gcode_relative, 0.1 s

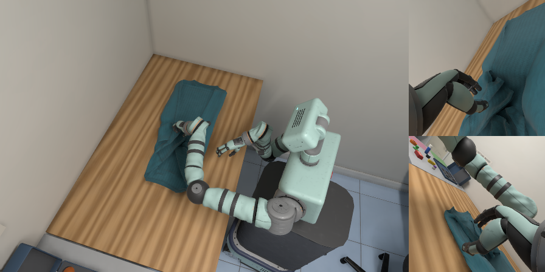R 387 11 952, 29 23 -93, 72 58 37, 48, tips 12 9 104, 18 70 105, 3 70 105. L 635 -24 910, 10 0 -99, -96 25 -10, 25, tips 13 -22 104, 18 -59 105, 3 -60 105. Base. Camera 239 652 2061, 21 -52 -83, -90 -44 5

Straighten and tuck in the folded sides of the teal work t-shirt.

T1 G91 G1 X0.0 Y0.0 Z0.0 A0.0 B0.0 C0.0 S48.0
T2 G91 G1 X0.6 Y-6.4 Z-9.9 A-0.4 B0.3 C1.0 S27.0
T2 M100 (index) -0.3 0.0 1.1
